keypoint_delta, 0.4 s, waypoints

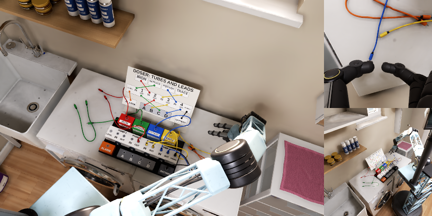R 443 1284 483, -10 99 0, -78 -8 62, 14, tips 0 -20 158, 30 125 157, 0 18 160, -30 125 156. Base. Camera 1401, 4 88 48, 100 -5 0

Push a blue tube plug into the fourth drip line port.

R502585476517500526537500532t500500500i500500500m500500500r500499500 B500500500
